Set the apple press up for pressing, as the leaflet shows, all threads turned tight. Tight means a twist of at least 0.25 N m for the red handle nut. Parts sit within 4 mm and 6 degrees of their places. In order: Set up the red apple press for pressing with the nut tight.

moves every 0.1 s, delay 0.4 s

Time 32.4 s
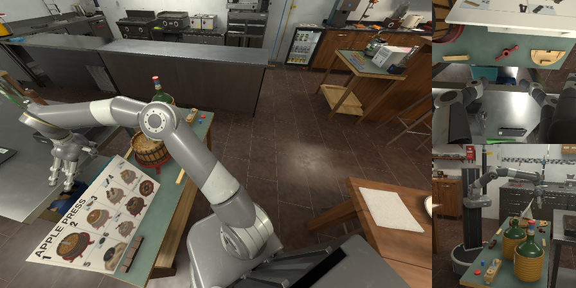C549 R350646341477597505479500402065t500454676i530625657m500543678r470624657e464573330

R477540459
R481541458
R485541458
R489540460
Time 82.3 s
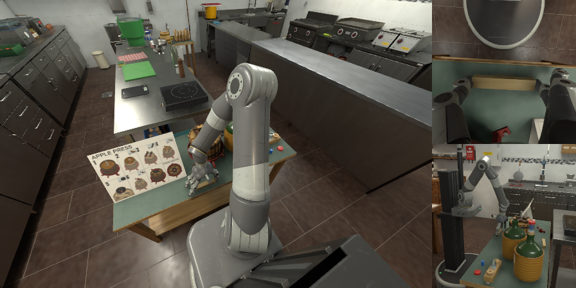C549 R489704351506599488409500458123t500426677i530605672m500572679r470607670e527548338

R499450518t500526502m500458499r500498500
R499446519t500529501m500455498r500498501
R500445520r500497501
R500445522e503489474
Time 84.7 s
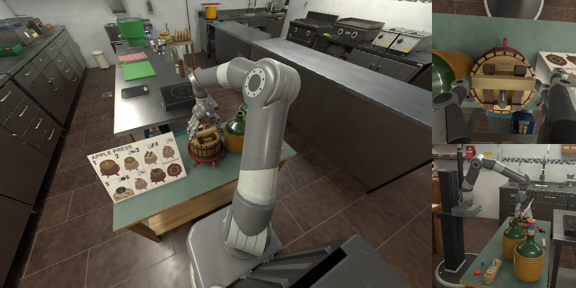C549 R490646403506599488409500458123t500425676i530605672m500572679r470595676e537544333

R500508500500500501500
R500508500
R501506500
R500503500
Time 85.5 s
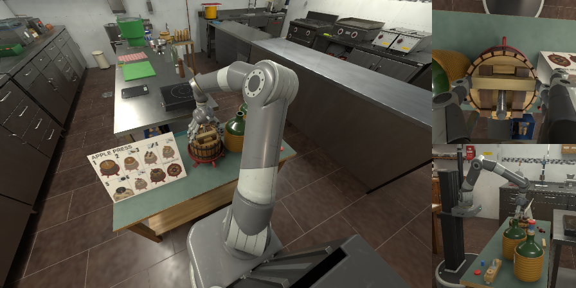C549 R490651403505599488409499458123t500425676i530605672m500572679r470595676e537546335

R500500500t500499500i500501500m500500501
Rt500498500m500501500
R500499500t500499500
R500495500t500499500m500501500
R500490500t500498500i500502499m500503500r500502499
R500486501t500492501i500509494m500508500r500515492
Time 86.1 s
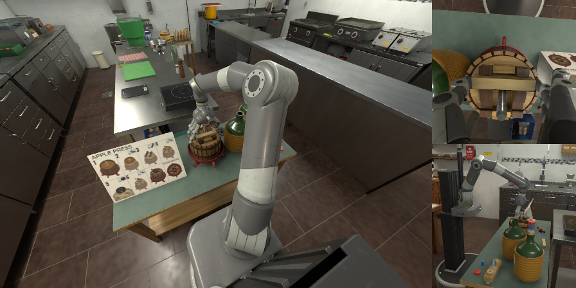C549 R490651403505599488409499458127t500424676i530606672m500574679r470595676e537546335

R500485503500501500500t500493500i500515489m500507499r500517491e501499498
R499485510500504499500i500510492m500505499r500516490e500503504
R498484518499508499500i500506495r500515489
R496484526498515500500i500505496r500513490
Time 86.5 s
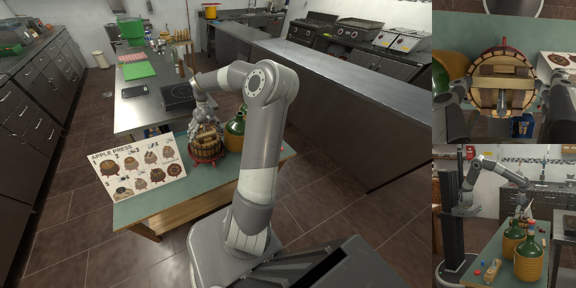C549 R490649403505599488409499458132t500421676i530606672m500576679r470596676e537545334

R495484531498524500500
R495485532498531499500
R494488530498535499500i500505496r500502498
R493491528498536500500t500499500i500505495
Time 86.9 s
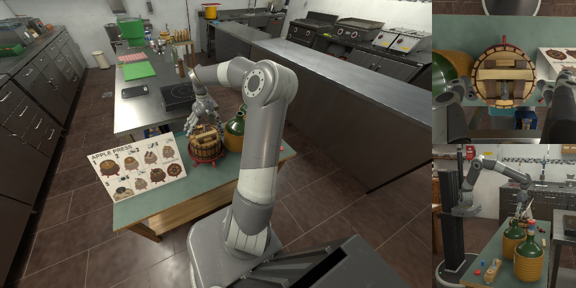C549 R489641409504599487406499467145t500415676i530614666m500583678r470618663e536548338

R494492526498537501500
R494495524498537501500i500505496
R493497523498537502500
R491499522499536502500
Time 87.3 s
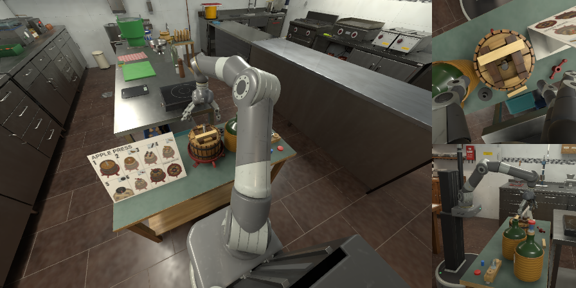C549 R487635422497598483401500515145t500415676i530621661m500583678r470624658e530556347

R492501521499537502500
R491504520499537503500e503506504
R490506519500537503500e504502502
R489509517500537503500
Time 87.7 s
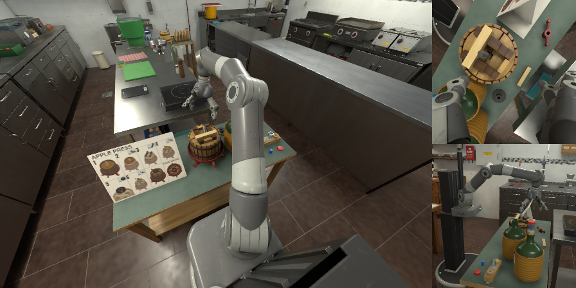C549 R484633432487598483421500561146t500414676i530622660m500583678r470624657e528561351

R488511515500537503500
R488514515501537503500
R489517514502537503500
R489519512502537503500
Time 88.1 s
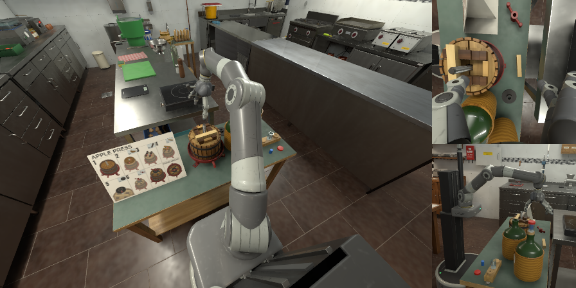C549 R479635442476597493473500596146t500414676i530623658m500583678r470624657e527563353

R488522511502536503500
R487526511502536502500
R487530511503535502500
R488532511503529501500
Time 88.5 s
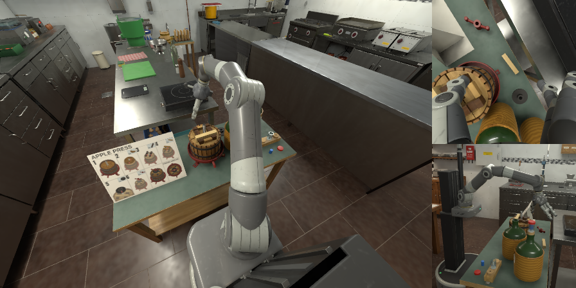C549 R474642449472596508530501595146t500414676i530623658m500583678r470625657e525560351

R490532510502522501500e482508505
R493531508502514500500e488510507
R497528505502507500500
R498528502
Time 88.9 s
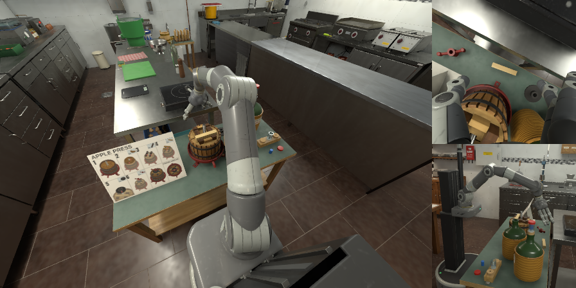C549 R468654454478595524575501567146t500414676i530623658m500583678r470625657e516560350

R499530500
R500532500
R501531500
R501531499
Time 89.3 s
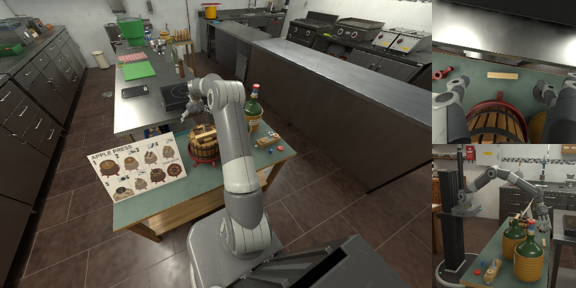C549 R466667458482594529586500552146t500414676i530623658m500583678r470625657e512565353

R500530500
R500528500
R500525500
R500519500
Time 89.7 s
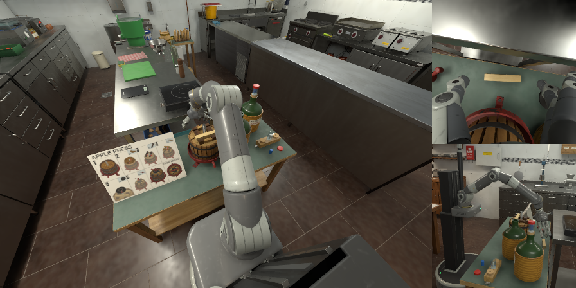C549 R466681458482594529585500552146t500414676i530623658m500583678r470625657e511571357

R500512500
R500505500
hold
hold
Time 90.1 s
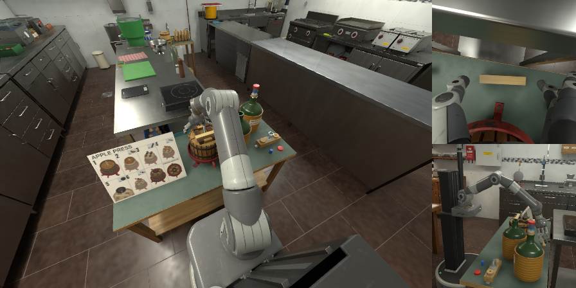C549 R466693457482594529585500552146t500414676i530623658m500583678r470625657e510576360

R500504500
R500509500
R500515500
R500518500
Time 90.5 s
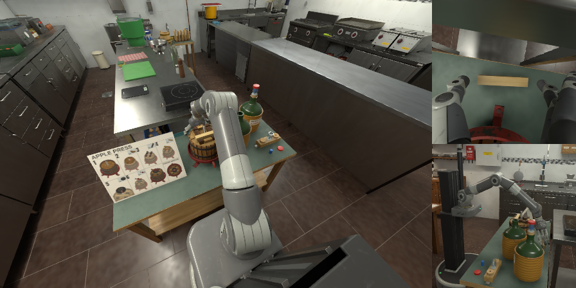C549 R466695458482594530585500552146t500414676i530623658m500583678r470625657e510577360

R500516500
R501511500
R501505500
R500501500
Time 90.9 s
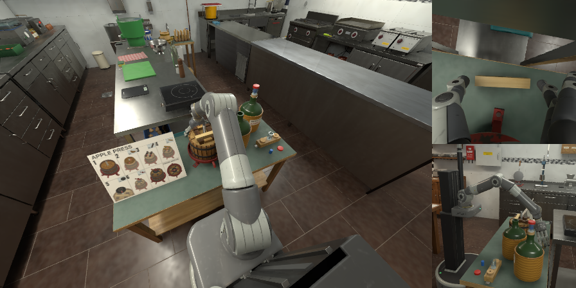C549 R466701458482594529585500552146t500414676i530623658m500583678r470625657e510580362

hold
Rt500509500i500501499m500492500
Rt500512500m500488500
Rm500494500
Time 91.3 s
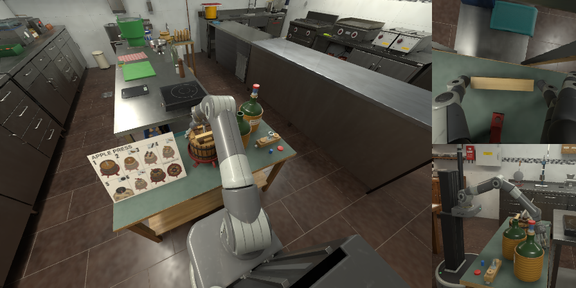C549 R466704458482594530585500552146t500414676i530623658m500583678r470625657e509582363

Rt500505501i500500499m500491502r500498502
Rt500514503i500498502m500474503r500494505
Rt500525503i500495504m500456500r500493506
Rt500528502i500493505m500457499r500492506
Rt500532501i500493505m500455497r500492506
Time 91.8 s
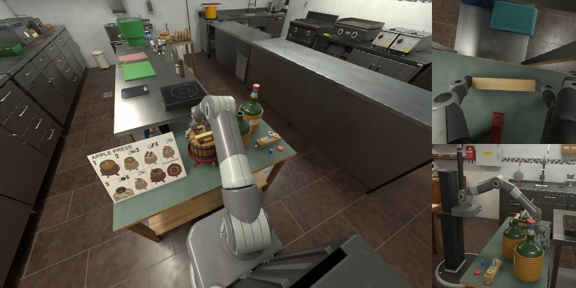C549 R466704458482594530585500552127t500424676i530622660m500574678r470624657e509582363

Rt500531501i500496503m500456497r500492506
Rt500528501i500499500m500457498r500492505
R500498500t500526502m500459499r500492505
R500493500t500523501i500501499m500462499r500492505
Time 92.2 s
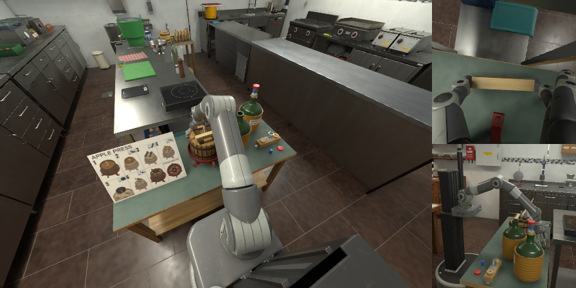C549 R466704458482594530585500552123t500424677i530610669m500571679r470615664e509582363

R500486500t500522502i500503498m500464500r500492505
R500480500t500521502m500467500r500492504
R500477500t500520502m500469500r500494503
R500475500t500519502r500495502
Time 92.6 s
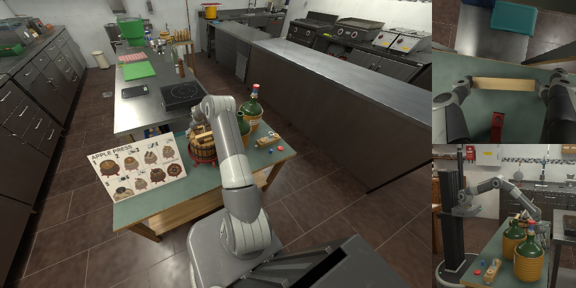C549 R466703458482594529585500552123t500425677i530604673m500572679r470606670e509582362

R500475500t500524502m500463500e504488494
R500475500t500529502m500457498e504490496
R501476500t500531502m500455498r500499501
R500476500
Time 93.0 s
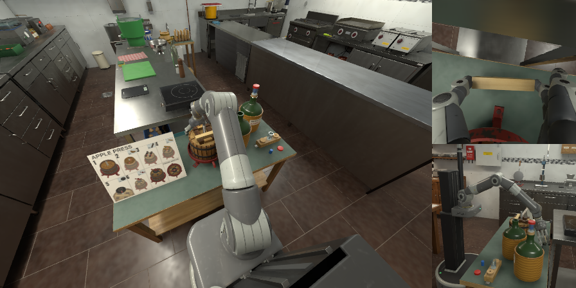C549 R466694458482594530585500552124t500424676i530604673m500571679r470598675e510577360

R500476500
R500476501r500499500
R500476500
R500476500
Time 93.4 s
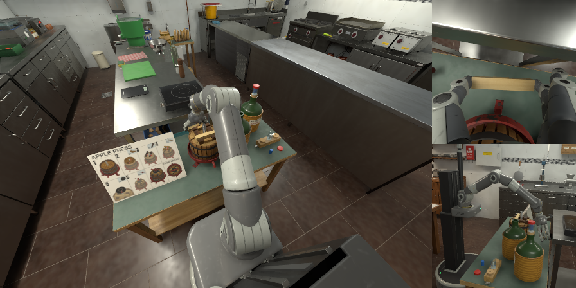C549 R466682458482594530585500552123t500424676i530604673m500571679r470595676e511571357

R500476500
R500476500
R500476500
R500477500
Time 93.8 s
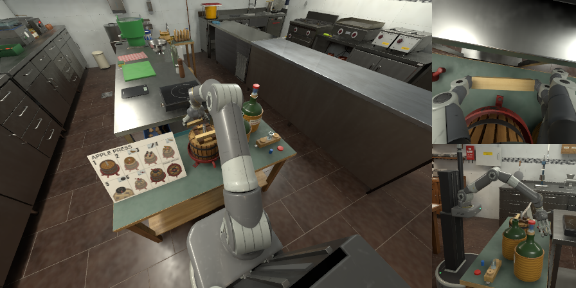C549 R466672458482594530585500552123t500424676i530604673m500571679r470594676e512566354

R501480498
R503485494
R506485486499501500500
R510481478499502500500
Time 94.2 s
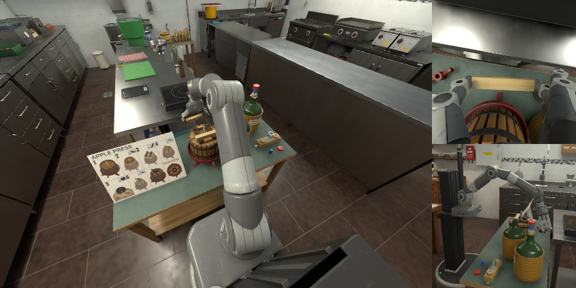C549 R466661458482594530585500552123t500424676i530604673m500571679r470594676e512562351

R514475470500503500500
R516470465500503500500e513467466
R516473464500504500500
R516480466499504499500
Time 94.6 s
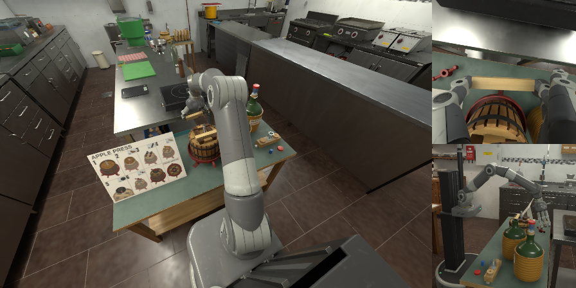C549 R468654452482594529586500551123t500424676i530604673m500571679r470594676e514555344

R516490466499503499500
R518499462499503500500
R518504461499503500500
R515505467499502500500
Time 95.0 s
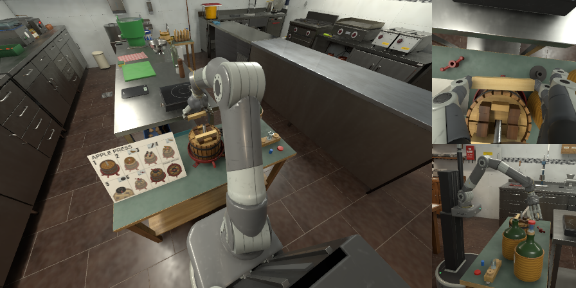C549 R475643437484594531589500546123t500424676i530604673m500571679r470594676e519542329

R511506476
R507506486499501500500
R503504494
R501502498
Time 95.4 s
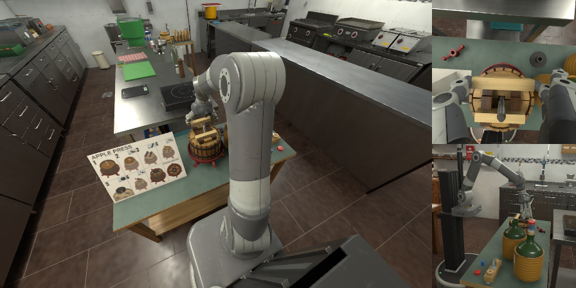C549 R483643421485594532591500542123t500424676i530604673m500571679r470594676e522534316

hold
hold
R500500500
R499501500
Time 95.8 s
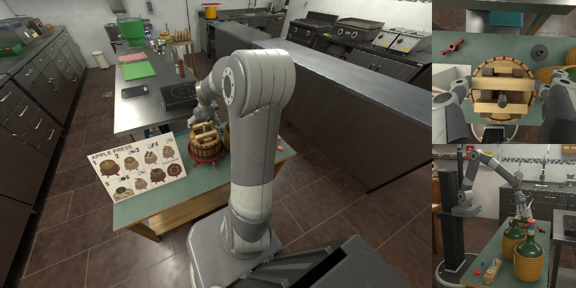C549 R485645417485594531591500541123t500424676i530604673m500571679r470594676e522533313

R499501500500500499500
R499503501499499499500
R499505501
R499507500500500500500
R499508500
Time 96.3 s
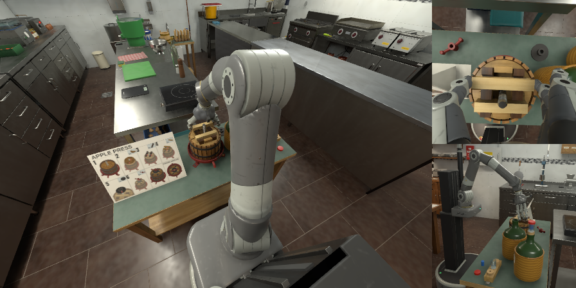C549 R485646417486594531591500541123t500424676i530605673m500571679r470594676e522533313

R500508499
R500508500
R500507500
R500505500
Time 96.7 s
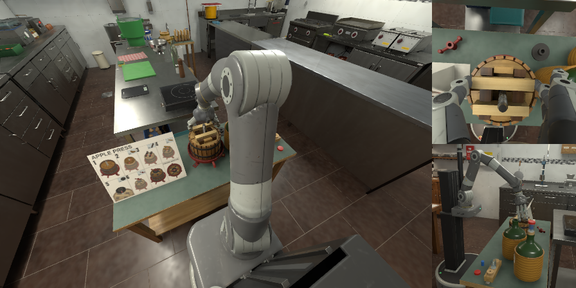C549 R484649417486594530591500542123t500424676i530605672m500571679r470594676e522534315

R500503500
hold
hold
Rt500516502i500502499m500477501
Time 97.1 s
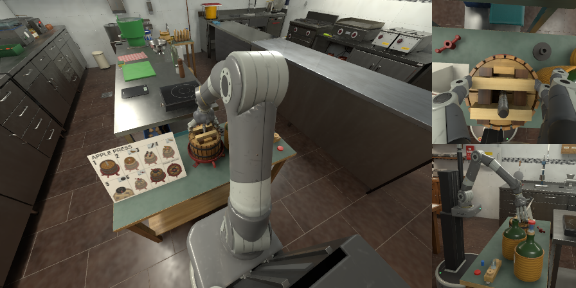C549 R484651417486594531591500542123t500424676i530605672m500571679r470594676e521535316

R500501500t500499500i500501500m500500501
Rt500498500m500501500
R501500500t500497500m500502500
R501496500t500497500m500503500
R500490500t500497501i500502499m500504501r500502499
R500485501i500504497m500505500r500506497
R501484503t500501500i500520484m500497499r500530481
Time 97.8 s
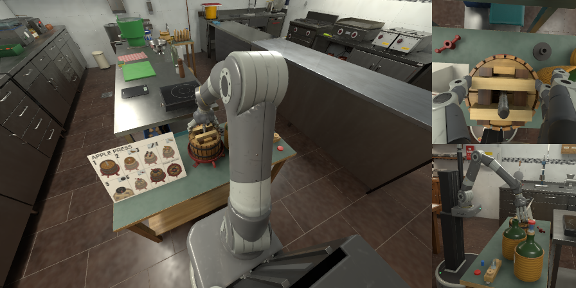C549 R484652417486594531591500542129t500422676i530604673m500574679r470594676e521535316

R505484511t500508499i500519485m500491499
R509485521499500500500t500507499m500490499
R513490534498501499500t500505499m500489499
R517495546497502499500t500504500m500488500e504519537
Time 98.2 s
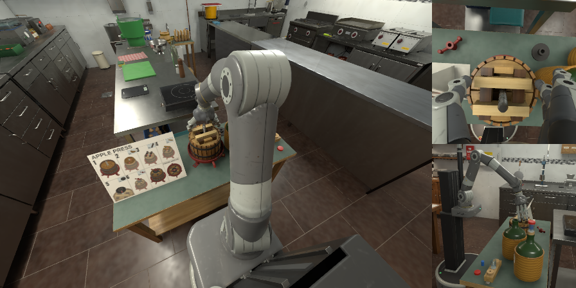C549 R485646418486594531591500542135t500419677i530610668m500577679r470606671e522534314

R519506553496503498500t500506500m500488500e503528548
R520516554495504498500t500509500m500487500
R518526551494504498500t500510500m500488500
R518533546494504497500t500510500m500488500
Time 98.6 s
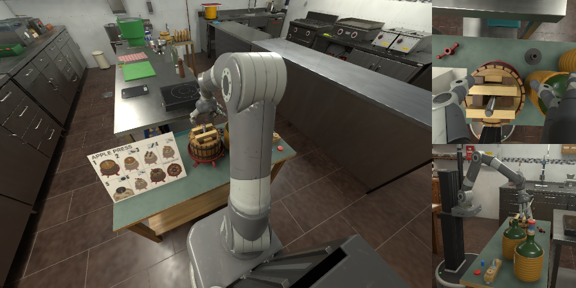C549 R490641432488595528591500540113t500426676i530624657m500563678r470624657e523538324

R518539540494505497500t500510500m500488500
R518544534494505497500t500510500m500490500
R519548528494504498500t500510500m500495500
R520552523495504498500t500510500m500497500
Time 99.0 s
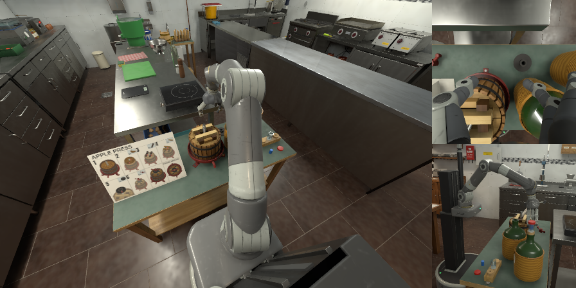C549 R497650451492598520593501536091t500435676i530624657m500549678r470624657e522551342

R521551516496503498500t500511500
R519547508497502499500t500511500
R517538503499502499500t500501500m500496500
R514530500t500508499i500496503m500485497r500498502
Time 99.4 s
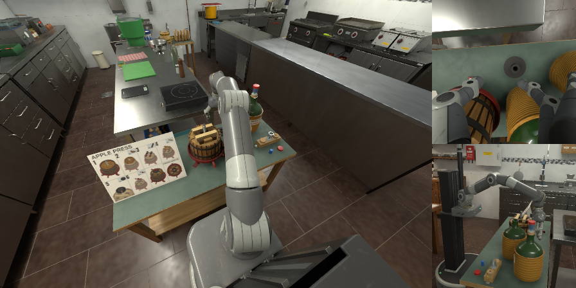C549 R507673466497600509596500528069t500447676i530624657m500539678r470624657e521582364

R509521499t500505500i500501500m500501500r500500499
R505513498500500500500t500509499i500499501m500493499r500499501
R502506499t500502500i500502498m500507501r500502498
Ri500501499r500504496
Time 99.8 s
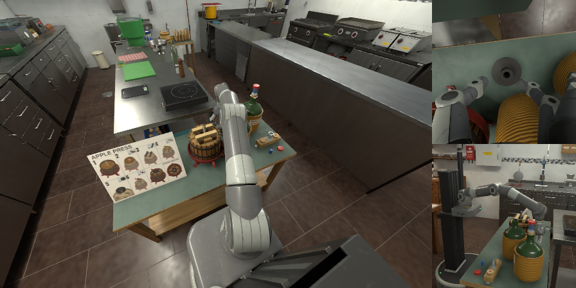C549 R514690468499600505597500526055t500455676i530623658m500533677r470624658e523596369

Rr500503497
Rr500504497
hold
R499503500r500502498
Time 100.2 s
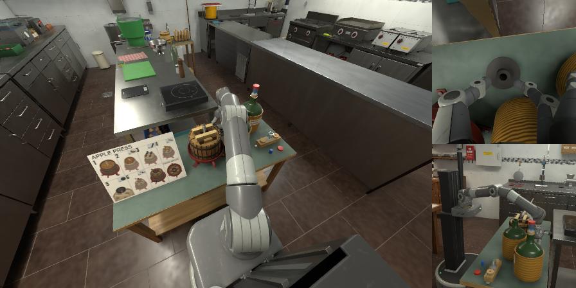C549 R516694468499600505597500526050t500461676i530624657m500535678r470622659e524597370

R499508500
R500513499
R500516499t500502500m500498500
R500516500t500511500m500490500
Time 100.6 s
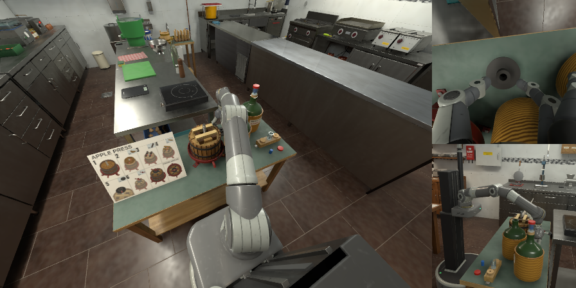C549 R516695468499600505597500526053t500460676i530624657m500537678r470625657e523597370

R500512501t500512500m500489500
R500507500t500508500m500494500
Rt500505498i500498502m500493498r500498502
Rt500513495i500495505m500480493r500494505
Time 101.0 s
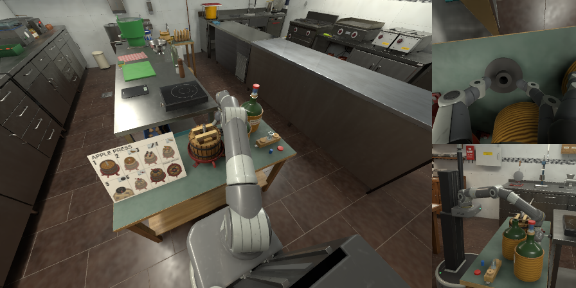C549 R516701468499600505597500526048t500463676i530624657m500534678r470625657e523601371

Rt500522492i500493506m500467486r500493506
Rt500524491i500492506m500464484r500492506
Rt500526490i500492506m500463483r500492506
R500495500i500492506r500492506
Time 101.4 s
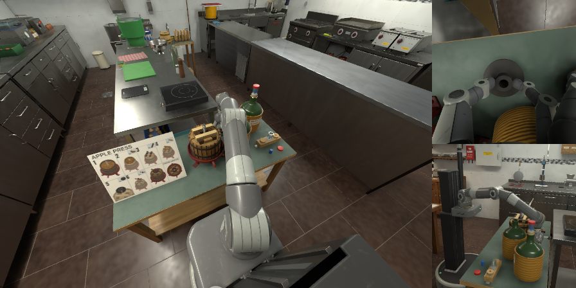C549 R516703468499600505597500526034t500470676i530624658m500527677r470624658e523602371

R500490500i500492505r500492505
R498480500i500492505r500492505
R496471500i500492505r500492505
R490460501i500492505r500492505
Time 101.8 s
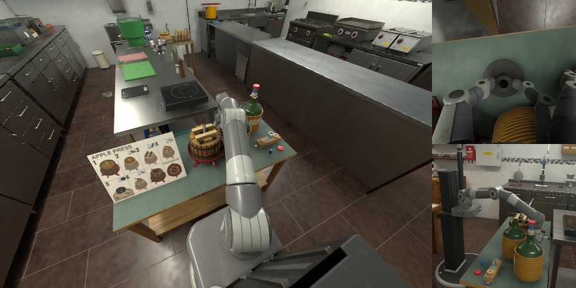C549 R516703467499600505597500526031t500471675i530614665m500525677r470614666e523602371

R485453500i500493504r500493504e496481494
R480448498
R478445494
R476444489
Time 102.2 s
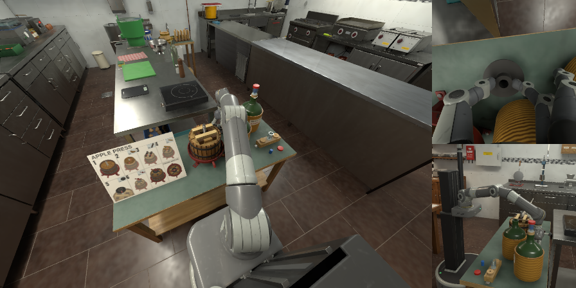C549 R514692468499600505597500526031t500471675i530603673m500525677r470603673e522595369

R476445483i500498501r500498501
R479446478500501500500
R482447473
R485449468
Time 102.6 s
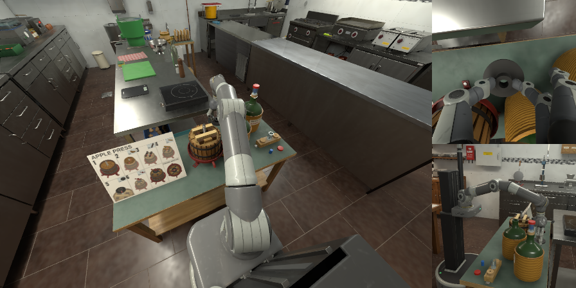C549 R504669465499600505597500526031t500471675i530599675m500525677r470599675e518584365

R487452463
R489456458
R491459454
R492464451
